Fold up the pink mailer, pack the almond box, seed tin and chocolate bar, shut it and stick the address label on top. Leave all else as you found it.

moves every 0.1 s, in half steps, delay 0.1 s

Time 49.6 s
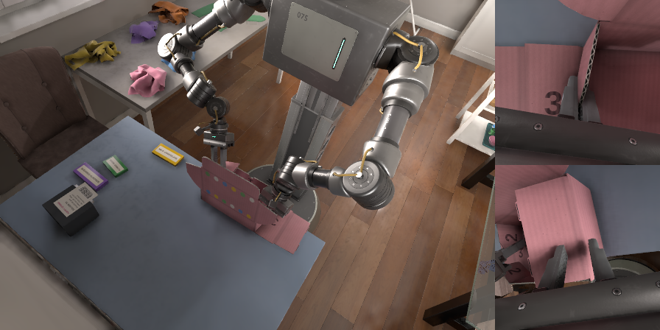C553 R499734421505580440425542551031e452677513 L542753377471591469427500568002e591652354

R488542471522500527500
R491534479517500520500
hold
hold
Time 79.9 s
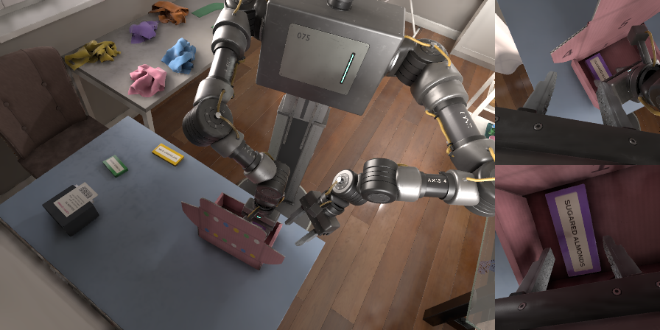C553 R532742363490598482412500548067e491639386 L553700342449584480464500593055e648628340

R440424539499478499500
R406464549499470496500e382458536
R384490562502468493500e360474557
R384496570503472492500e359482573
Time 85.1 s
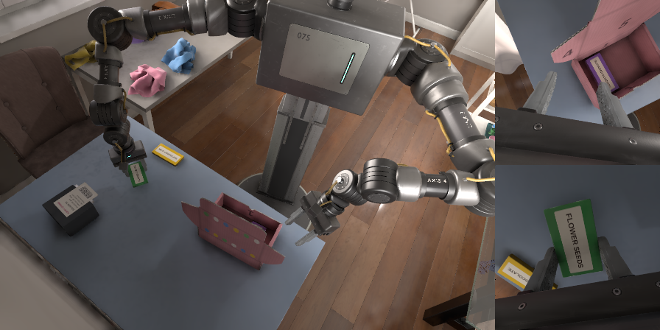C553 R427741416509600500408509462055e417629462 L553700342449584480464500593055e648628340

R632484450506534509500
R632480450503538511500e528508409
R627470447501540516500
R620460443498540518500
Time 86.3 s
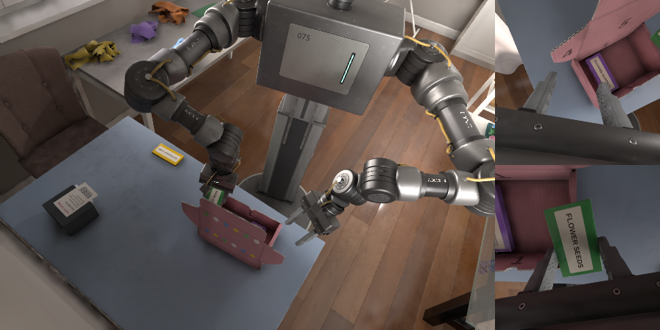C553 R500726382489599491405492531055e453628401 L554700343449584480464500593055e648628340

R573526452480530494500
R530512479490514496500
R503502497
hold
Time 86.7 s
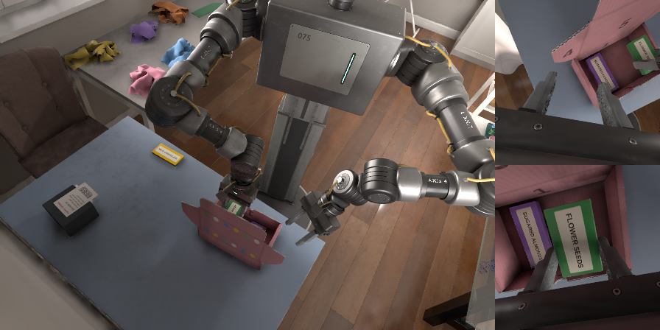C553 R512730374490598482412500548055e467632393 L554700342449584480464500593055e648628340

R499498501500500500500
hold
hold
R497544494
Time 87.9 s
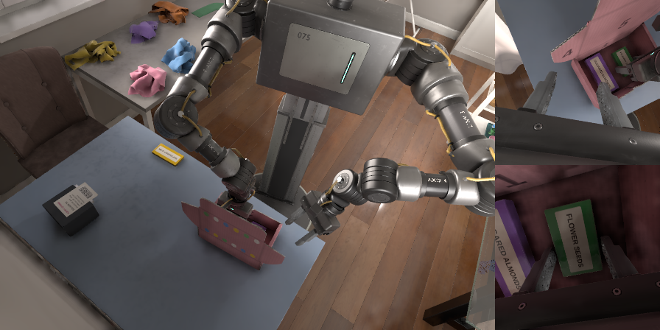C553 R512753373490598482412500548068e469648397 L554700343449584480464500593055e648628340

hold
hold
hold
R500448503
R500400506500498500500
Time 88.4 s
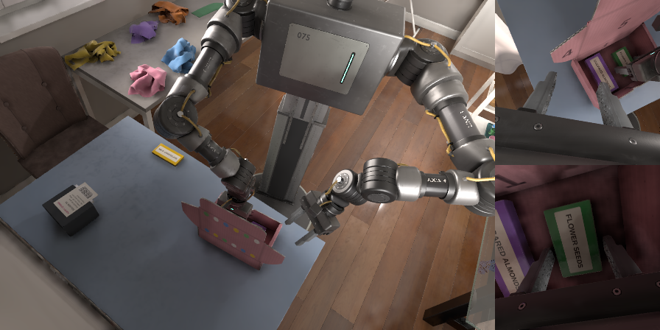C553 R511753373490598482412500548068e469648397 L554700343449584480464500593055e648628340

R494374517500492500500
R484390535504482499500
R455426560507462496500e422436534
R428466581510442493500e386460572
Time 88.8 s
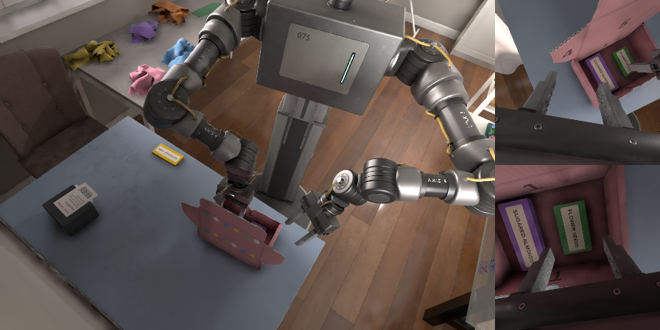C553 R510733376492598482410500543068e463635396 L554700343449584480464500593055e648628340

R409494596509432492500e368484605
R405504600507432490500e366496629
R409506602503436492500e380498641
R412506602502438493503e394494650
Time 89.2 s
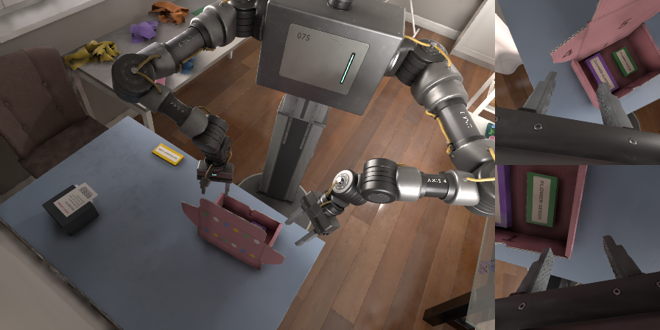C553 R495729393503599486400503504068e440630413 L553700343449584480464500593055e648628340

R415506602499438496500
R415506602497440497500
R415504602494440497500
R415502602494442497500e457496680
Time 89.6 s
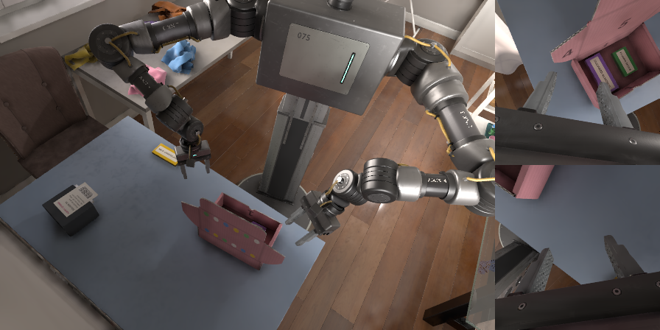C553 R478730413511599489407507464071e422629443 L554700343449584480464500593055e648628340

R416502603493442498500e473490679
R416502606490442501500e492482670
R416502606489442503500e503470658
R422500601490444504500
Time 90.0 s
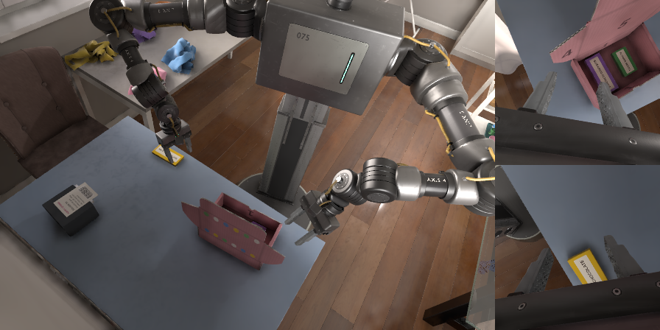C553 R461731433517598490428505431071e416626478 L553700343449584480464500593055e648628340

R448500567494462503500
hold
R497500503500496500500
hold
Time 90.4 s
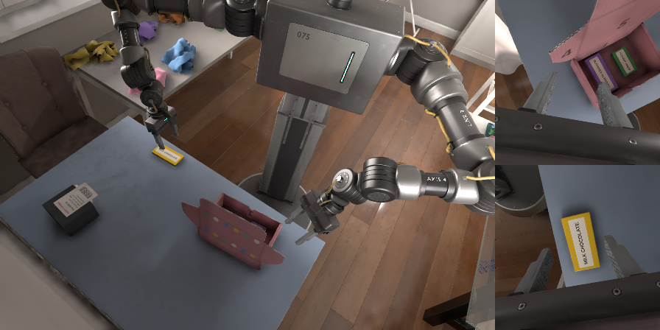C553 R451731447518598489448500415071e418622497 L553700343449584480464500593055e648628340

hold
hold
R481538512
R463576522500502500500
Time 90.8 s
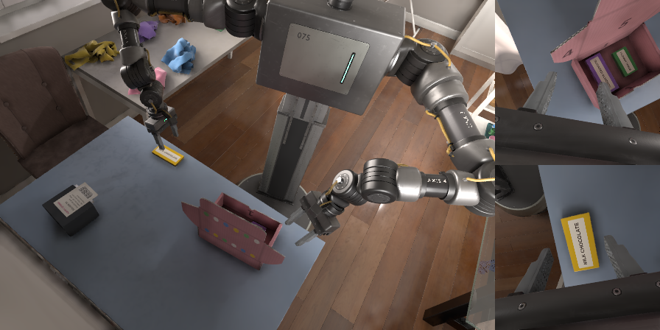C553 R451731447518598489448500414071e418622497 L554700343449584480464500593055e648628340

R461596523
R473588515500500500497
R489568505e499536470
R497550503e502534482
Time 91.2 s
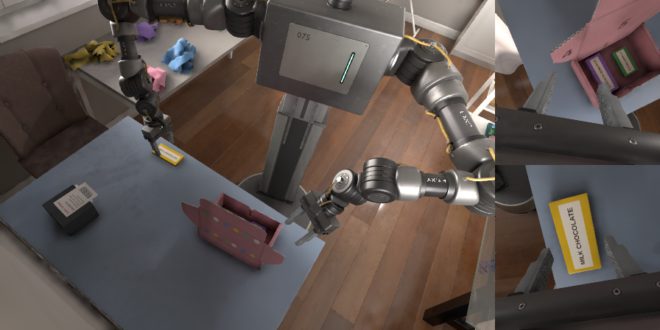C553 R444746450518598490448501415071e417627491 L553700343449584480464500593055e648628340

R501530501499502501497
R501514501
R500504500500500500497
hold
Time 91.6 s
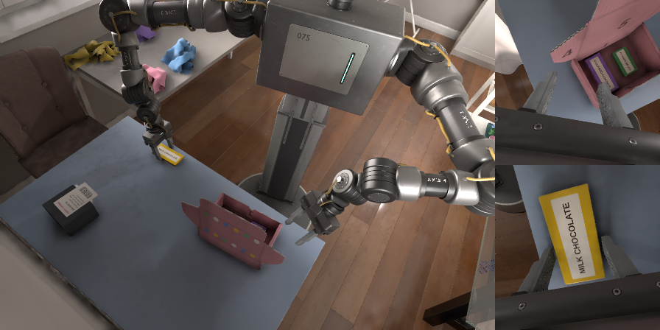C553 R444754451518598489447500415065e418632488 L554700343449584480464500593055e648628340

R499500499500500500497
hold
R500500500500500500497
hold
hold
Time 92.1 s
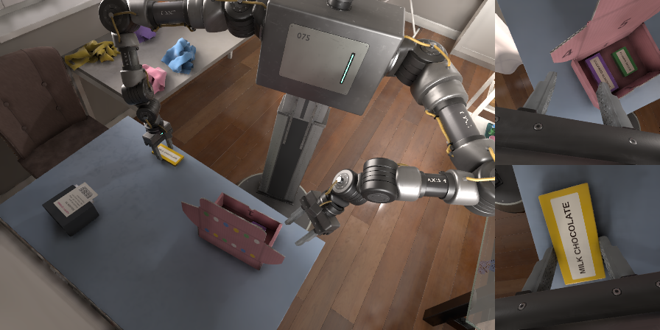C553 R444754451518598489448500415058e418632488 L553700343449584480464500593055e648628340

R522466476501510499500
R543434450504522496500
R565424423506536494500
R579440409509542494500
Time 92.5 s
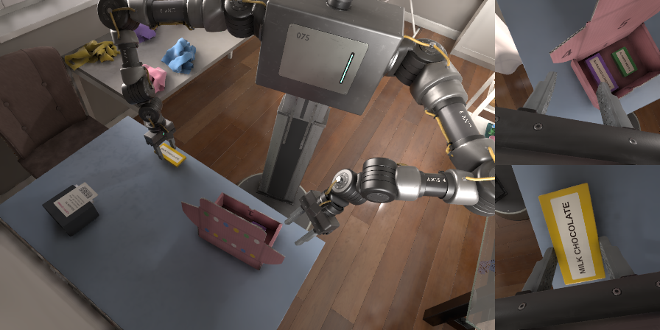C553 R449746445519598489440503420058e417630488 L553700343449584480464500593055e648628340

R588452401510546496500
R586458400510544496500e503516385
R587460400509544497500
R589464400510544499500
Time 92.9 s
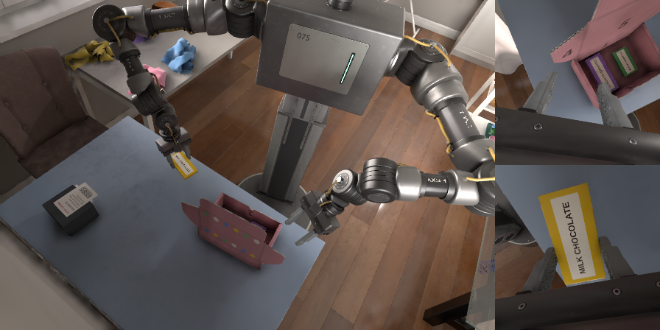C553 R465737426518598490419509441058e417633473 L553700343449584480464500593055e648628340

R594466401508544500500
R595468403506542500500
R595468405504544501500e558502352
R598466403503546500500e570492351
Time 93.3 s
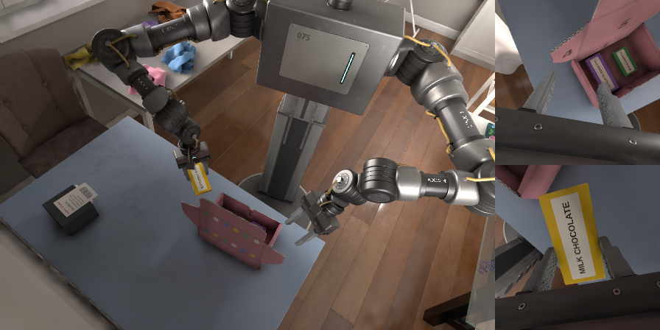C553 R483730407515598490406511467058e423635445 L554700343449584480464500593055e648628340

R596468404501550501500
R598470405500552503500
R599476407499556504500
R598482405496558507500
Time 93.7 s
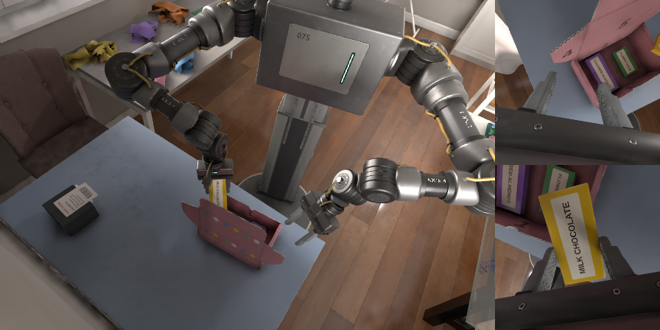C553 R502724388510599486400510499058e438634417 L553700343449584480464500593055e648628340

R600498408496556510500e642488382
R600514414494552511500e656484394
R603532420496546513500e670500411
R600540434496538513500e665504432
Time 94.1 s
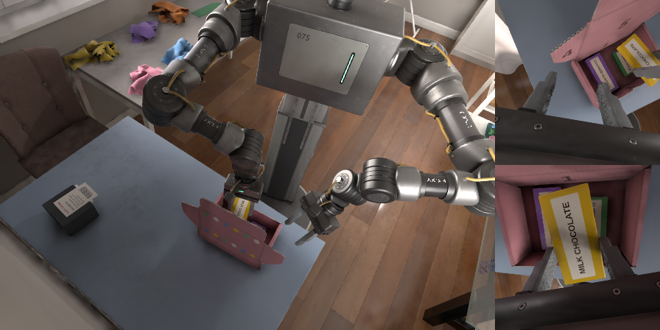C553 R521725371498598482406504535058e464632395 L553700343449584480464500593055e648628340

R569530459497524508500e615504461
Re551494484
hold
hold
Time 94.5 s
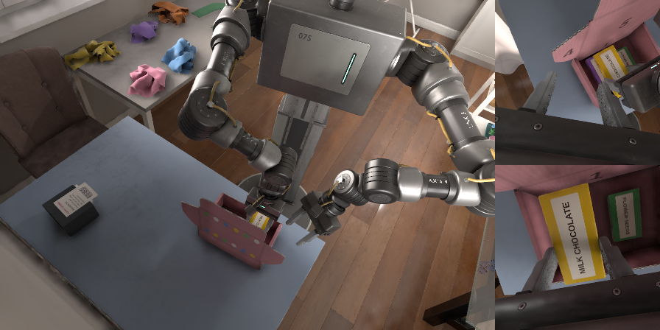C553 R533730363490598482412500548058e487633385 L554700342449584480464500593055e648628340

hold
hold
hold
R503500500
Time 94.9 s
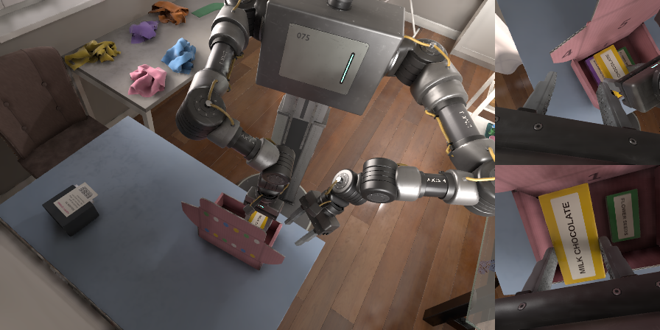C553 R532730364490598482412500548058e487632386 L553700343449584480464500593055e648628340

hold
R500500500
hold
hold
